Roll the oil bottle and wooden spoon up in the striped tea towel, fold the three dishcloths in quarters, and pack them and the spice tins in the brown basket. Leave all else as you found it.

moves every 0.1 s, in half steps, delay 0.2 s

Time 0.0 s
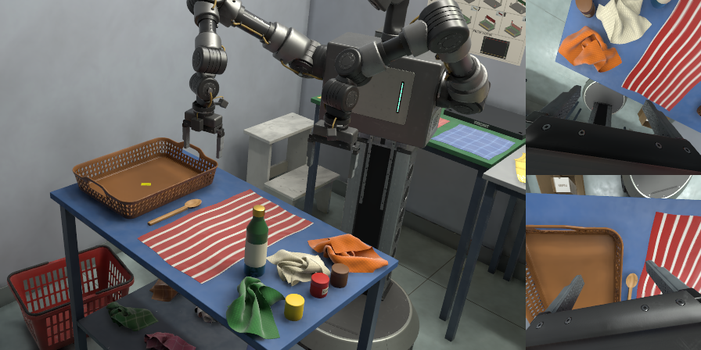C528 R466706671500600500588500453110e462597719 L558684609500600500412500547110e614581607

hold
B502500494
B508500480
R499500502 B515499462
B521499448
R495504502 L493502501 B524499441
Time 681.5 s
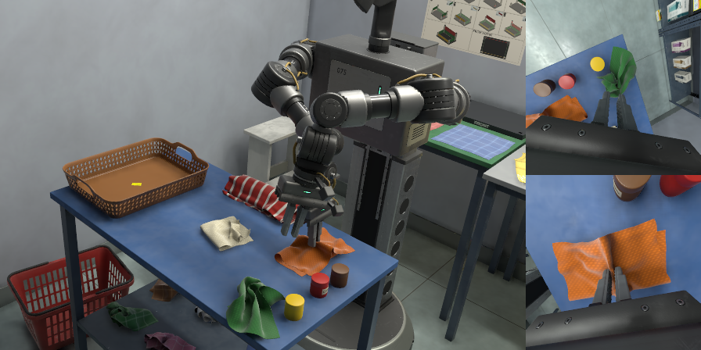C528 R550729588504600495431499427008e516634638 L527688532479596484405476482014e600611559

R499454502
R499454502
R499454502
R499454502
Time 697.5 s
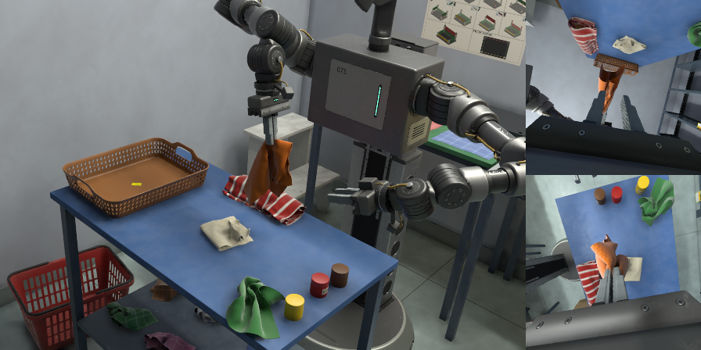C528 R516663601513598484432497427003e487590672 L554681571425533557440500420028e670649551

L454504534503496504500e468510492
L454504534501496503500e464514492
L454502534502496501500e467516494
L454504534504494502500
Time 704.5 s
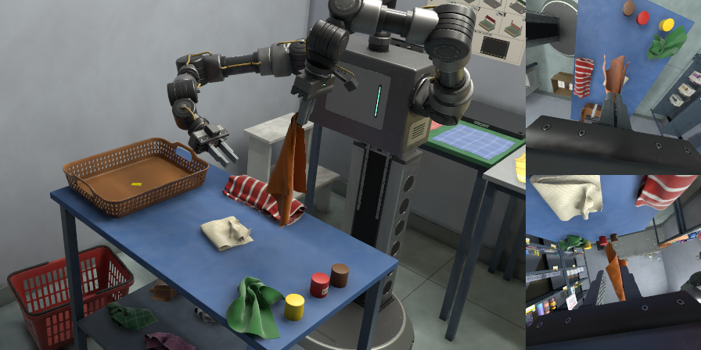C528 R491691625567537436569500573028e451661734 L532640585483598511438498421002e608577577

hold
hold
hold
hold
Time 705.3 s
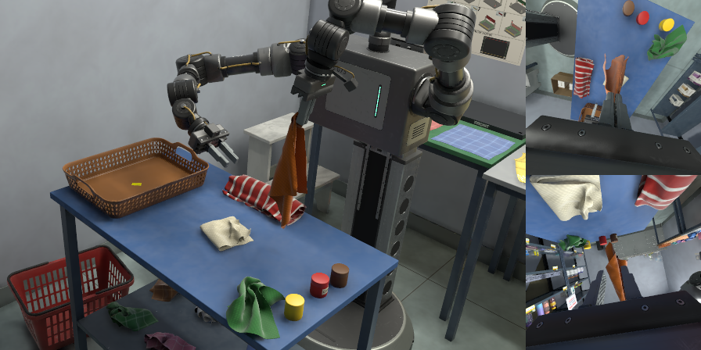C528 R491691625567537436569500573028e451661734 L532641585483598511438498421002e608577577

hold
hold
hold
hold
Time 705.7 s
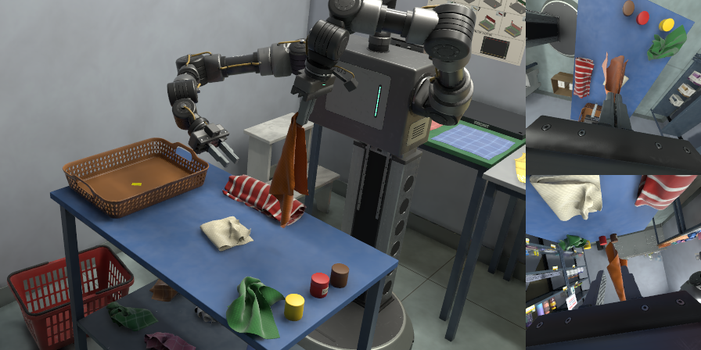C528 R491691625567537436569500573028e451661734 L532640585483598511438498421002e608577577

hold
hold
hold
hold
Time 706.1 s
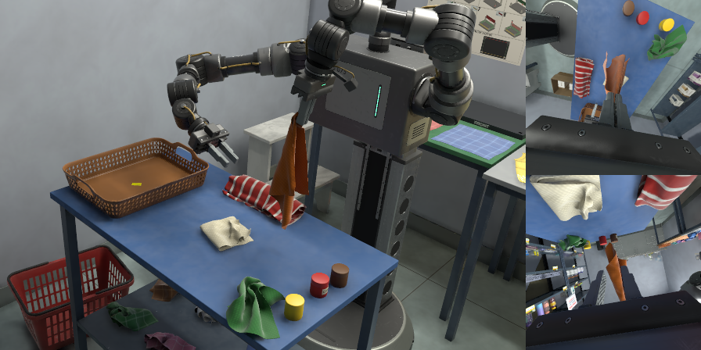C528 R491691625567537436569500573028e451661734 L532641585483598511438498421002e608577577

hold
hold
hold
hold
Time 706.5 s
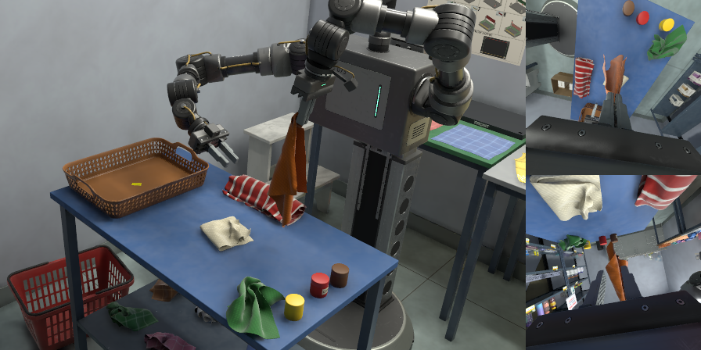C528 R491691625567537436569500573028e451661734 L532641585483598511438498421002e608577577

hold
hold
hold
hold
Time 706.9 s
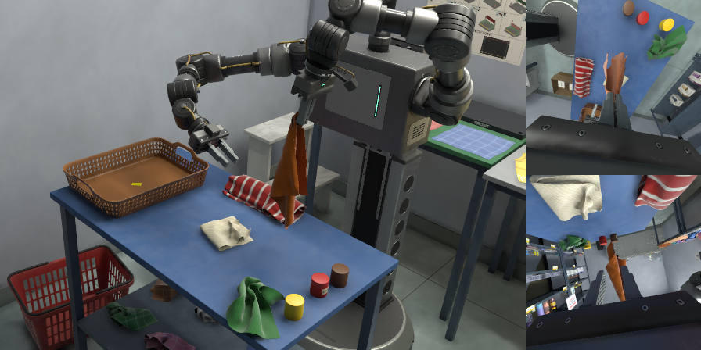C528 R491691625567537436569500573028e451661734 L532641585483598511438498421002e608577577

hold
hold
hold
hold
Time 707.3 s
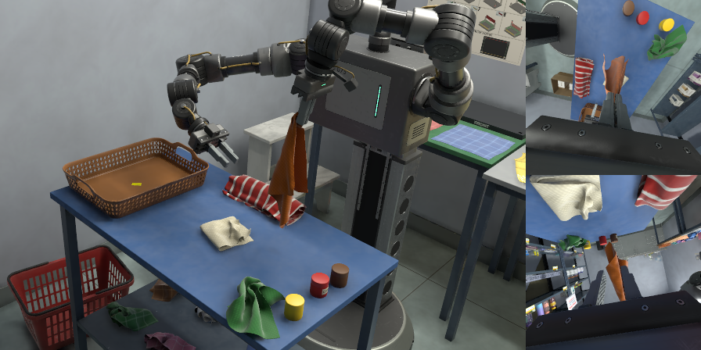C528 R491691625567537436569500573028e451661734 L532641585483598511438498421002e608577577

hold
hold
hold
hold
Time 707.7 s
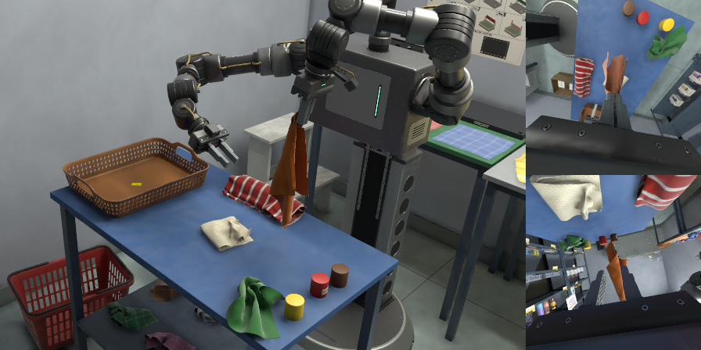C528 R491691625567537436569500573028e451661734 L532641585483598511438498421002e608577577

hold
hold
hold
hold
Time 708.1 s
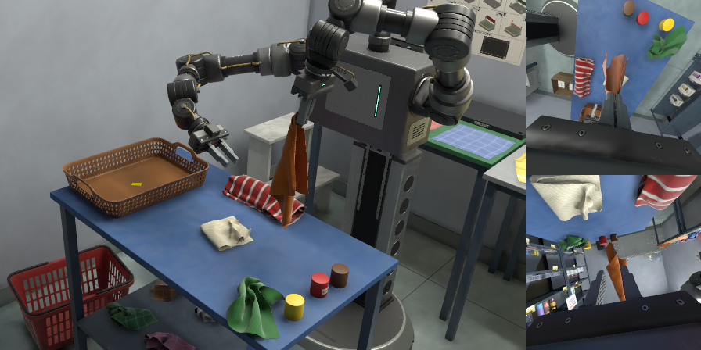C528 R491691625567537436569500573028e451661734 L532641585483598511438498421002e608577577

hold
hold
hold
hold
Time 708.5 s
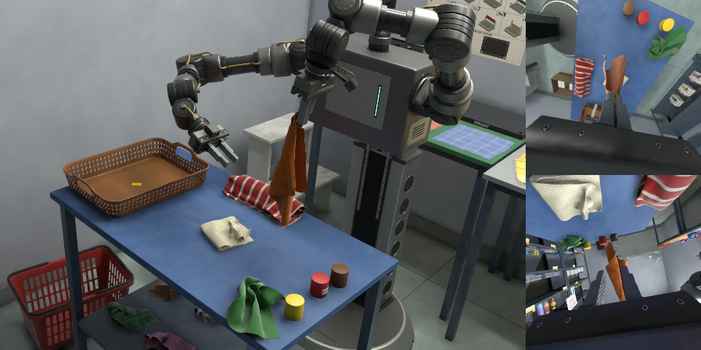C528 R491691625567537436569500573028e451661734 L532641585483598511438498421002e608577577

hold
hold
hold
hold
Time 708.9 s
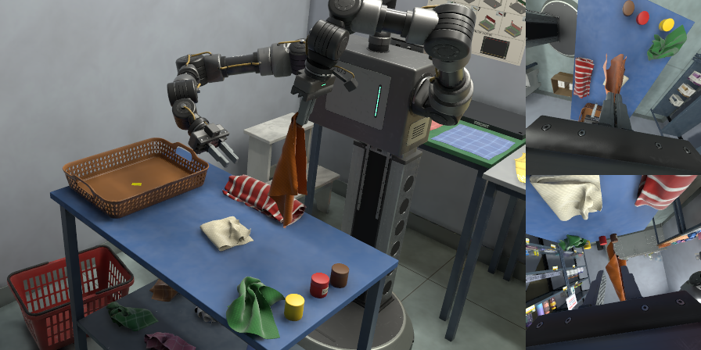C528 R491691625567537436569500573028e451661734 L532641585483598511438498421002e608577577

hold
R501496498501494503500 L502498508497514501500e502486513
R500492496503486504500 L503496515496528500500
R500490496503484504500 L505496521495532502500e501480519
R500492496502482501500 L503496520495534502500e502482517
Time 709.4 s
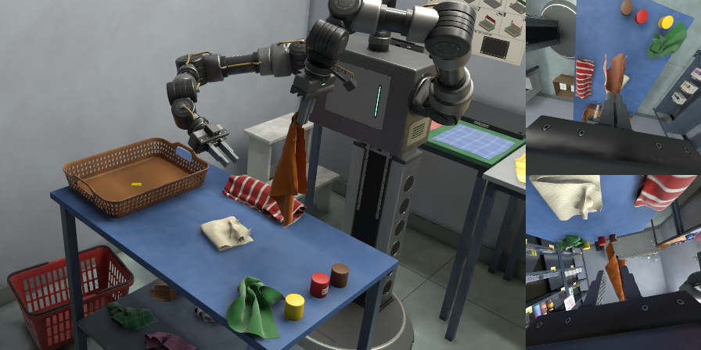C528 R491690624569538438566501575028e451660733 L533640586483598511433497426002e609576578

R500492496502482501500 L504496518496534500500
R501492494501484503500 L503496520496534500500
R500492496501484503500 L503498520495532502500
R502490496502482501500 L503496520495534502500
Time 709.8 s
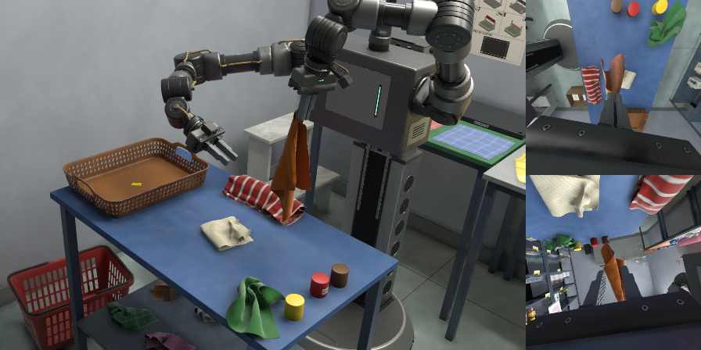C528 R491688623576540449556500583028e450656725 L533639591486598511417494445002e609573581

R503490495500484500500 L504494518496534500500
R501492494500484500500 L504496518496534500500
R500492496501484498500 L503498520496532500500
R500492496501482498500 L504496518497532501500
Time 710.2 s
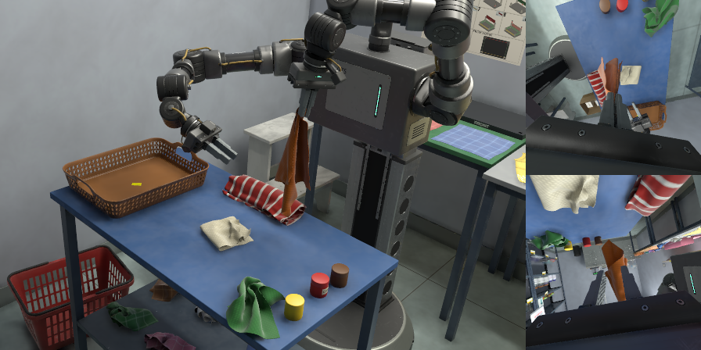C528 R491687622581541458546500589028e450652718 L534639595488599511406492468002e608570584

R502492496498482499500 L504496518497534501500
R503490495498484499500 L504496518497534501500
R507492495502484501500 L503496520497534501500
R513492498503480504500 L503496520496534500500
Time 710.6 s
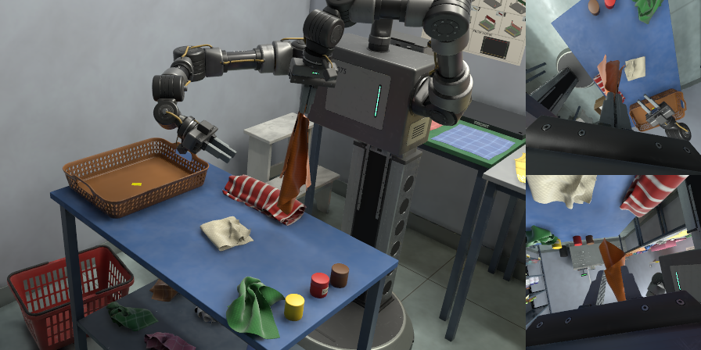C528 R491685621586539469534500594028e451646709 L535638599490599511401491493002e608568587

R517494498500478504500 L504496518496534500500
R518494496500478504500 L504496518497532501500
R517494498501480503500 L504496518497532501500
R517494498501480503500 L504496518497534501500
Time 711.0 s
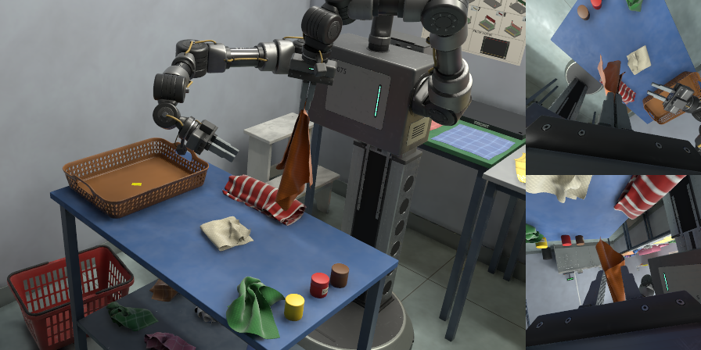C528 R493683621589541482520500598028e454639698 L535637603492599510402491518002e607566591

R517496498501478503500 L503496520497534501500
R517494498500478500500 L505496521498534499500
R519494499501480498500 L506496519500534500500
R519494499501480498500 L503496520499534502500
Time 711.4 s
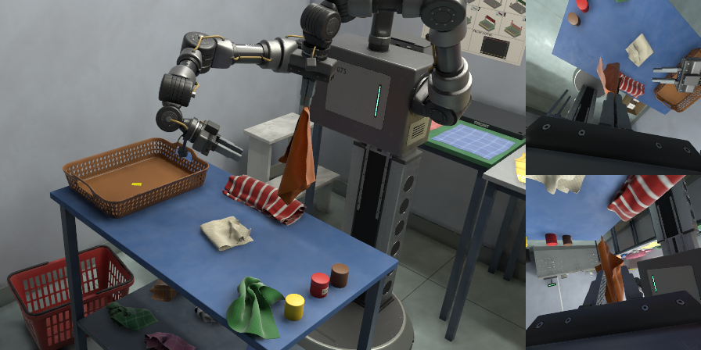C528 R497682620590543496504500600028e459631687 L536636607494599510410491542002e607564594

R517494498501480498500 L503496520497532501500
R515494497499480497500 L504498518498532499500
R510496499499488497500 L501498510500520500500
hold
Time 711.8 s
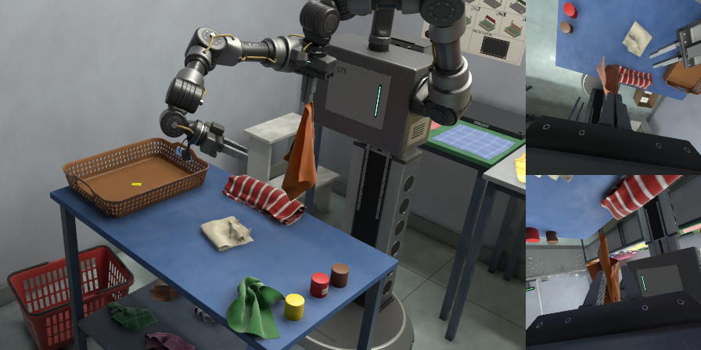C528 R500681620590541510489500599028e466625677 L537636611497599509423491563002e607562597

hold
hold
hold
hold
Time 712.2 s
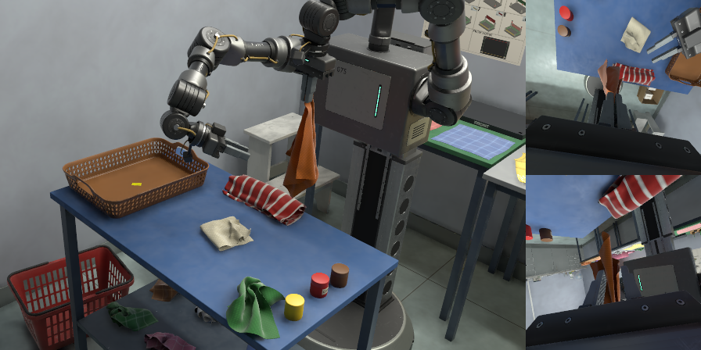C528 R501681620590540513485500599028e468624673 L537636612497599510427491568002e607562599

hold
hold
hold
hold
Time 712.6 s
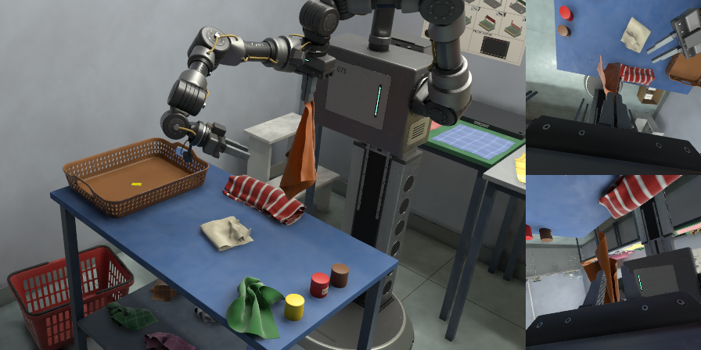C528 R501680620590540513485500599028e468624674 L537636612497599510427491568002e607562598

hold
hold
hold
hold
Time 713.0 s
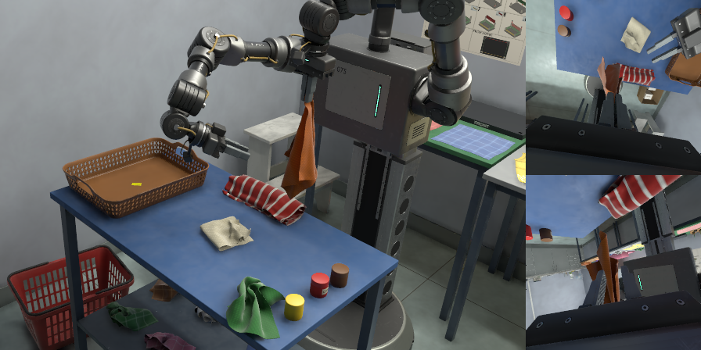C528 R501680620590540513485500599028e468624674 L537636612497599510427491568002e607562598

hold
hold
hold
hold
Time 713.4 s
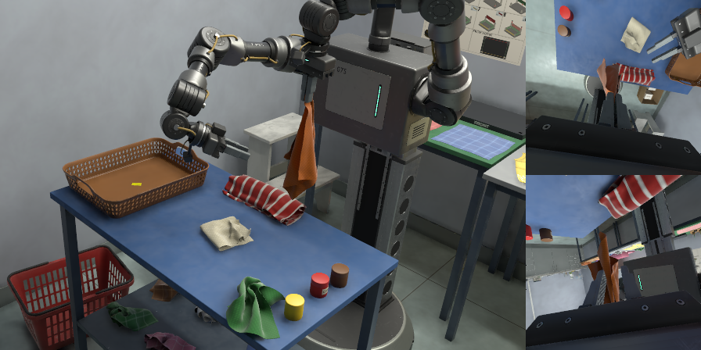C528 R501680620590540513485500599028e468624674 L537636612497599510427491568002e607562598

hold
hold
hold
hold
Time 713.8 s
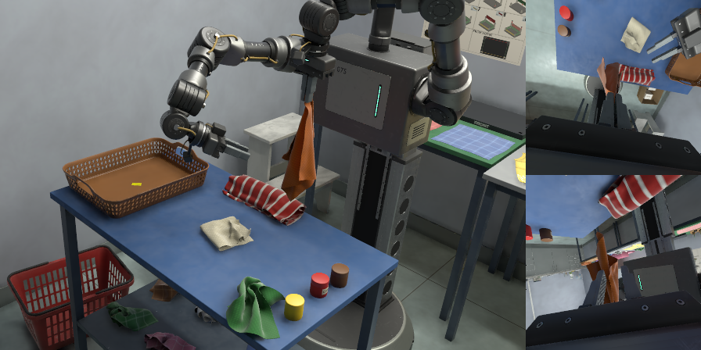C528 R501680620590540513485500599028e468624674 L537636612497599510427491568002e607562598

hold
hold
hold
hold
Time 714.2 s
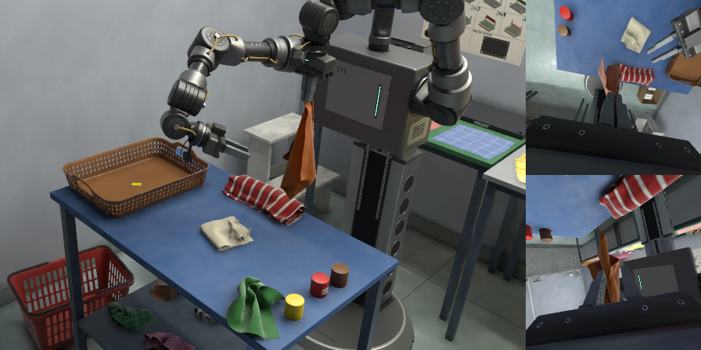C528 R501680620590540513485500599028e468624674 L537636612497599510427491568002e607562598

hold
hold
hold
hold
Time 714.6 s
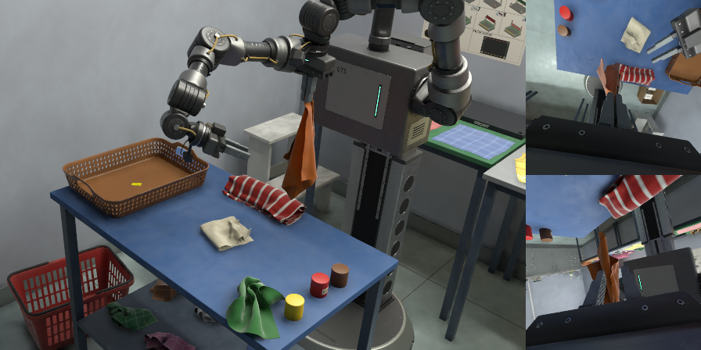C528 R501680620590540513485500599028e468624674 L537636612497599510427491568002e607562598

hold
hold
hold
hold
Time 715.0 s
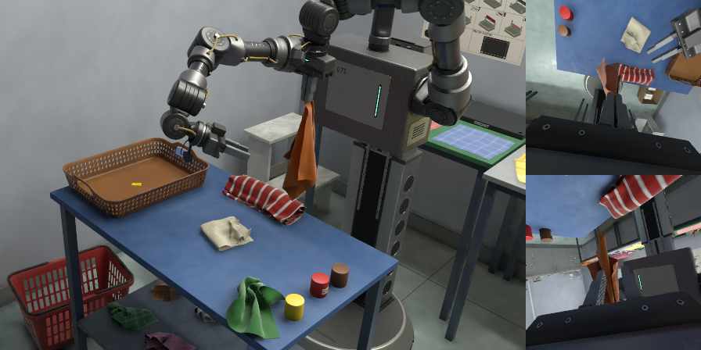C528 R501680620590540513485500599028e468624674 L537636612497599510427491568002e607562598

hold
hold
hold
hold
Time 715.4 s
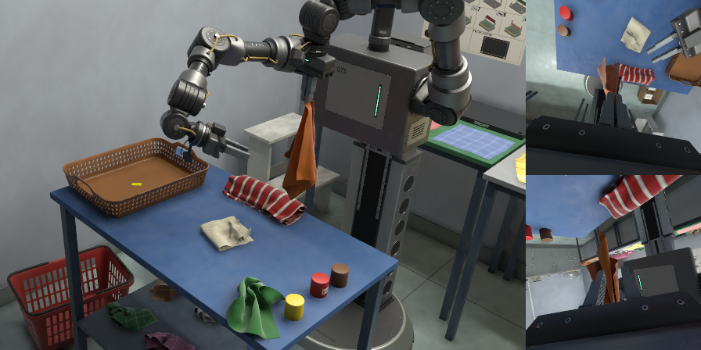C528 R501680620590540513485500599028e468624674 L537636612497599510427491568002e607562598

hold
hold
hold
hold
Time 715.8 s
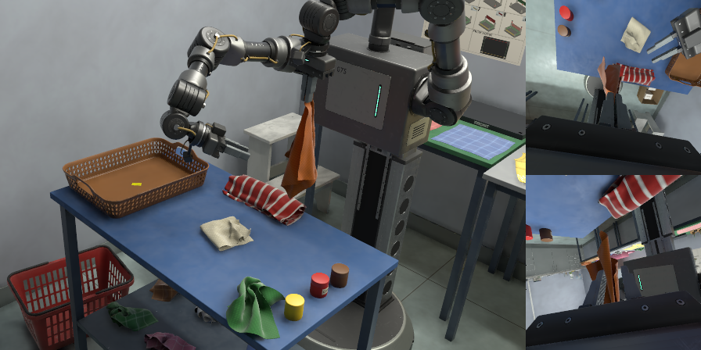C528 R501680620590540513485500599028e468624674 L537636612497599510427491568002e607562598

hold
hold
hold
hold
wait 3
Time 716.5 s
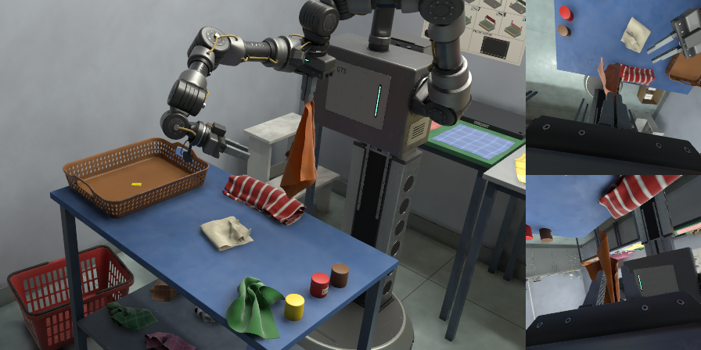C528 R501680620590540513485500599028e468624674 L537636612497599510427491568002e607562598

hold
hold
hold
hold
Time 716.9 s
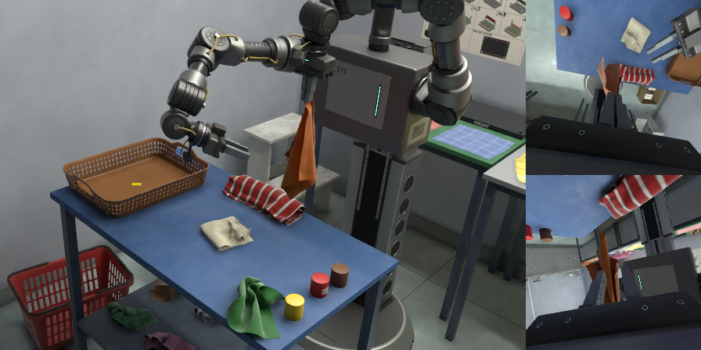C528 R501680620590540513485500599028e468624674 L537636612497599510427491568002e607562598

hold
hold
hold
hold
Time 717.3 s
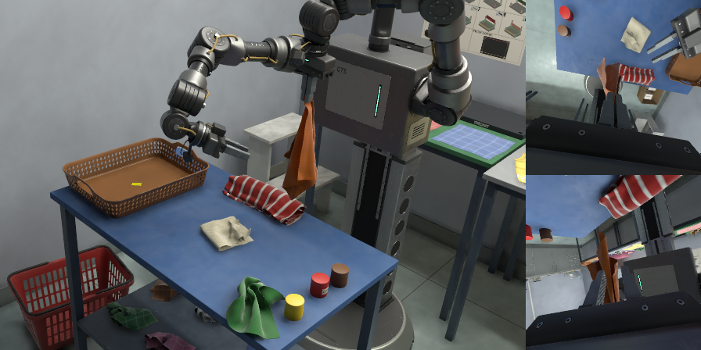C528 R501680620590540513485500599028e468624674 L537636612497599510427491568002e607562598

hold
hold
hold
hold
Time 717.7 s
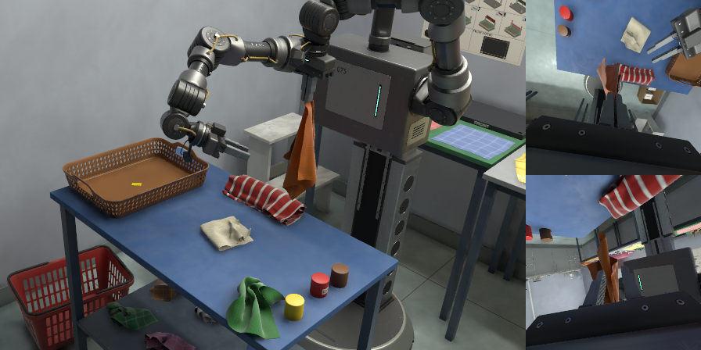C528 R501680620590540513485500599028e468624674 L537636612497599510427491568002e607562598

hold
hold
hold
hold
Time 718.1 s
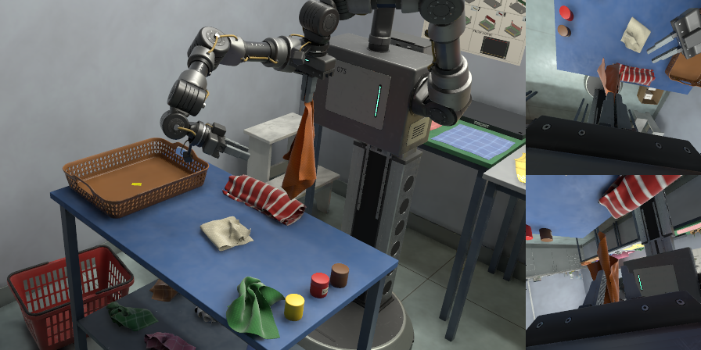C528 R501680620590540513485500599028e468624674 L537636612497599510427491568002e607562598

hold
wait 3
R522494501501494503500
R547488500501488503500
R557486499499488502500
